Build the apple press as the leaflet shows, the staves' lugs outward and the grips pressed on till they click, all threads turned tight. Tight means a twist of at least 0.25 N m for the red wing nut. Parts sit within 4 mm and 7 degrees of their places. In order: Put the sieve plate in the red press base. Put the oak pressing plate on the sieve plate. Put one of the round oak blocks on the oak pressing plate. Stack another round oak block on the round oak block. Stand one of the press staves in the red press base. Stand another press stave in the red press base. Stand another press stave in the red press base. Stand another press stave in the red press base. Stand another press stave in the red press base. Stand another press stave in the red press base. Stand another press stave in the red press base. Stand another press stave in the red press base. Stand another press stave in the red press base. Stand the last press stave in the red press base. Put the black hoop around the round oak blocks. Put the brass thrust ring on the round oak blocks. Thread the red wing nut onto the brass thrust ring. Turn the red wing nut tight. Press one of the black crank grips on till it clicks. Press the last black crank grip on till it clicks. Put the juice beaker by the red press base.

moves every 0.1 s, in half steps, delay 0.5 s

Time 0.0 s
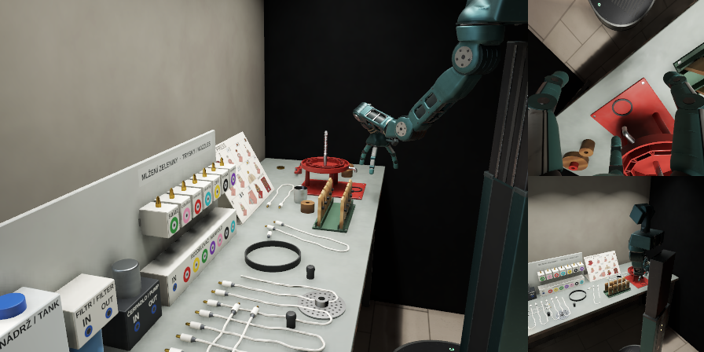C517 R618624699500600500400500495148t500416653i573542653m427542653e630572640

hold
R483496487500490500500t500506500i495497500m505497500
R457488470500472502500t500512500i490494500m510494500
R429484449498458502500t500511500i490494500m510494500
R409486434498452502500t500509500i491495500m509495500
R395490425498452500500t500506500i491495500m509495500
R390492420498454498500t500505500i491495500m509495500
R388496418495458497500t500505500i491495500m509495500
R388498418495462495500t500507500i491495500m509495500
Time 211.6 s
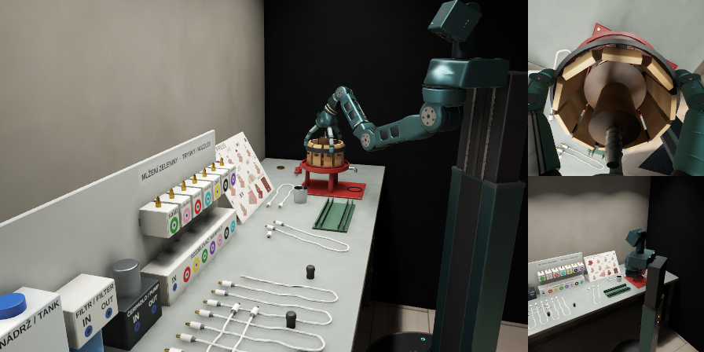C517 R568610728499600500592501461148t500407646i579546647m421546647e608589672

R502502498500496500500i462471508m540470508
Ri462471508m540470508
Ri462471508m540470508
Ri462471508m540470508
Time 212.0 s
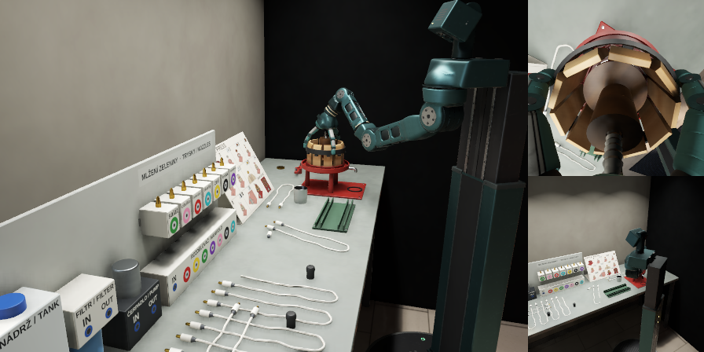C517 R568611728499600500595501469148t500407646i579546647m421546647e608589672

Ri462471508m539470508
Ri463471508m539470508
Ri463471508m539470508
R500498500500500500500i463471508m539470508
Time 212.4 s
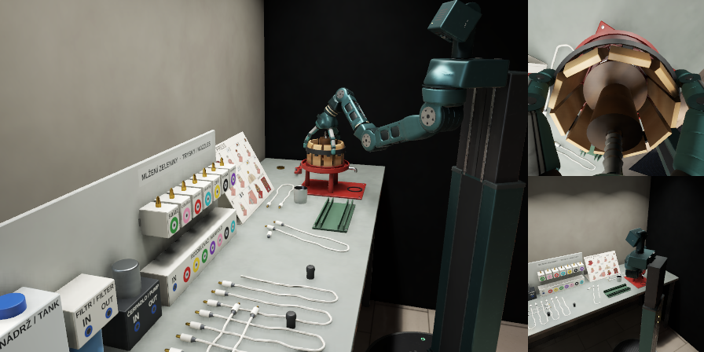C517 R568611728499600500595501468148t500407646i579546647m421546647e608589672

Ri463471508m539470508
Ri463471508m539470508
Ri463471508m539470508
R500500500t500530509i468477509m534476509
Rt500512505i487490506m514490506
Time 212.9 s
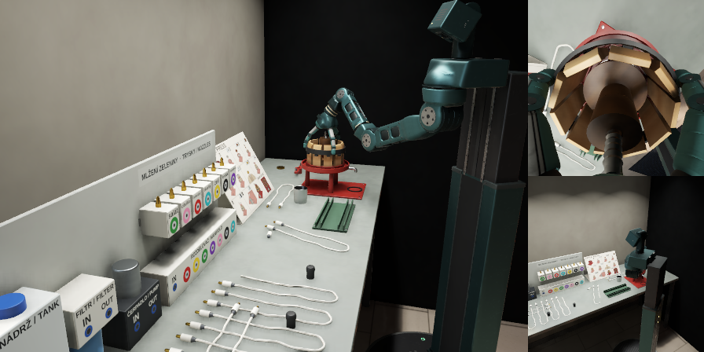C517 R568611728499600500595501468148t500407646i579546647m421546647e608589672

Rt500500499i501500500m499500500
Rt500499499i501501499m499501499
Rt500499499i501501499m499501499
Rt500498499i501501499m499500499
Rt500497498i502501498m498501498
R502494498500498500500t500489491i511506493m489506493
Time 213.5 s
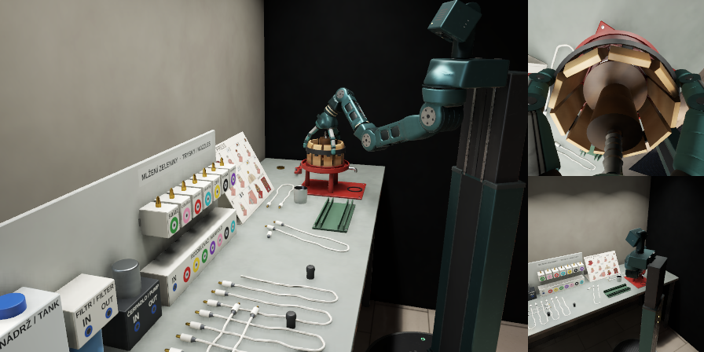C517 R568611728499600500595501468148t500405646i580546646m419547646e608589672

R502488498500496500500t500489491i511507493m488507493
R500476498t500492494
R500466500t500498499i503502498m497502498
R500450500m501500500
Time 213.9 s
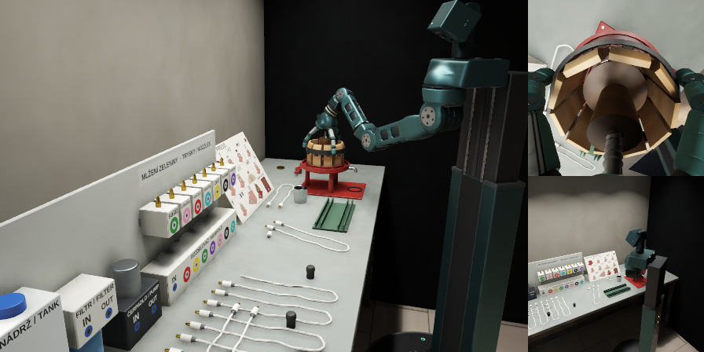C517 R568611728499600500595501468148t500403644i583548645m417548644e608589672

R500436500
R500430498
R500432498
R500444500
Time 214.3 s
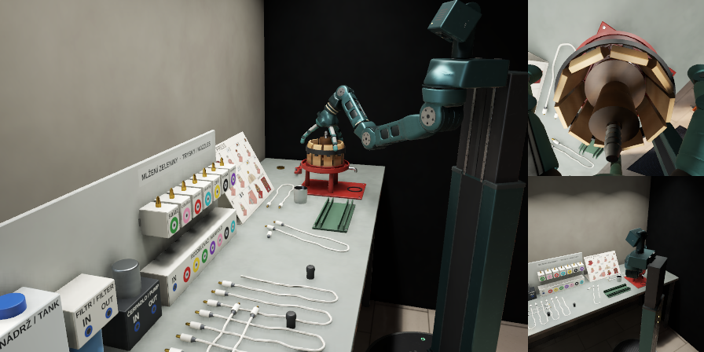C517 R568606728499600500595501470148t500392636i593554638m406554638e608587673

R500458500
R500476500
hold
hold
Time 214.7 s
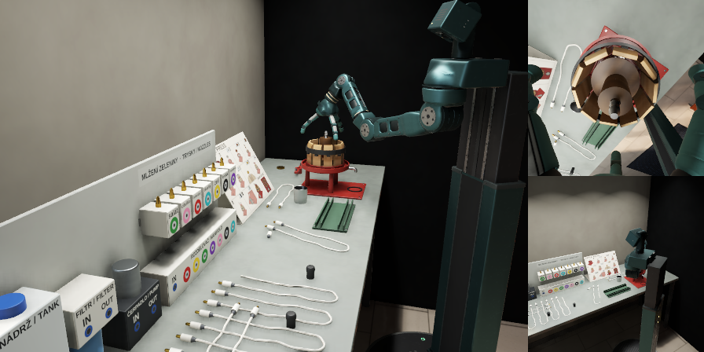C517 R568591728499600500595501470148t500393636i593554638m407553638e606577676

hold
Rt500501501
Rt500505505i496497504m504498504
Rt500513510i489493509m511494509
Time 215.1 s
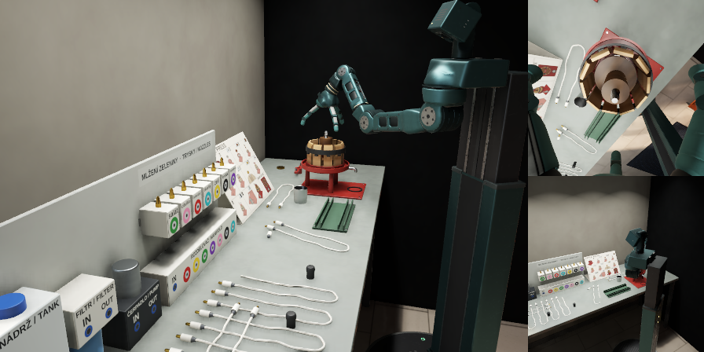C517 R568587728499600500595501470148t500393636i593554638m407553638e606573677

Rt500519513i483490512m517490512
Rt500518511i484490511m516491511
Rm511494507
hold
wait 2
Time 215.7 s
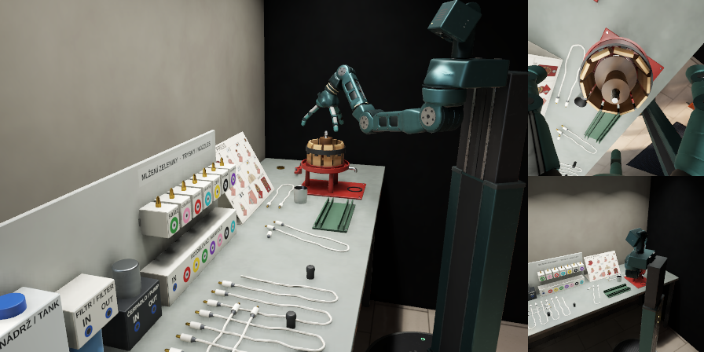C517 R568587728499600500595501470148t500401643i587550644m413550644e606573677

R475496473502478500500t500504500i496497500m504497500
R445492447504458500500t500510500i491495500m509495500
R422492422504450502500t500512500i490494500m510494500
R412494410502456502500t500510500i490494500m509495500
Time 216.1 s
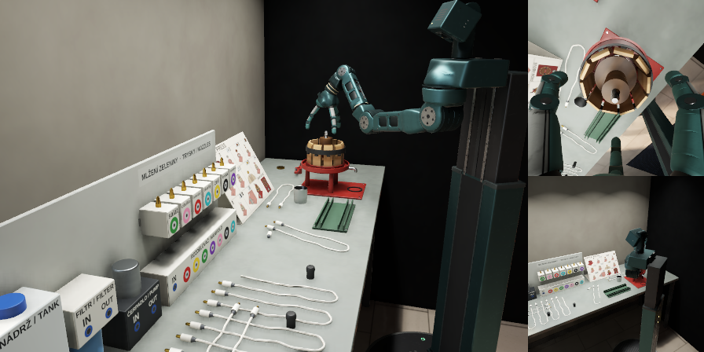C517 R568587728499600500595501470148t500416652i574543652m426543652e606573677

R409498400498472502500t500507500i490494500m509495500
R411500396494490502500t500505500i490494500m509495500
R413504390492500502500t500505500i490494500m509495500
R416506386492502500500t500506500i490494500m509495500
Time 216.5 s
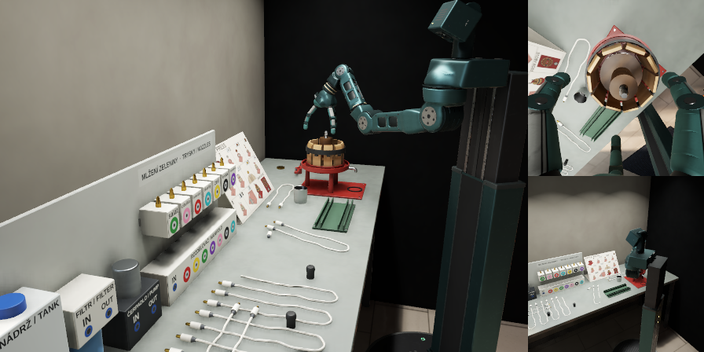C517 R561586721499600502599502488138t500423653i567539653m433539653e600574674

R420506382494500498500t500507500i490494500m509495500
R424508380494498498500t500508500i490494500m509495500
R428506377494494500500t500508500i490494499m510494500
R432506375494490500500t500508500i490494494m510494498
